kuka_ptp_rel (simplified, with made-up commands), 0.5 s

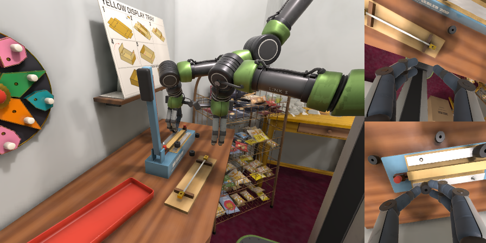R joints -25 27 54 -32 -99 -62, 565 -46 87, 0 6 -100, 5 100 6, 14, tips 0 -16 144, 12 14 146, -12 15 147. L joints -19 -15 110 34 -73 121, 370 59 118, 0 0 -100, 26 -97 0, 30, tips 0 24 145, 12 -23 146, -12 -23 146. Torso joints 826. Base. Camera 296 620 382, 31 -88 -35, -94 -34 2

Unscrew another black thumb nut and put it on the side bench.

R: PTP_REL {A1 1.29, A2 -10.19, A3 15.18, A4 5.13, A5 30.02, A6 -52.31}
R: GRIP(0.0)
L: GRIP(29.7)
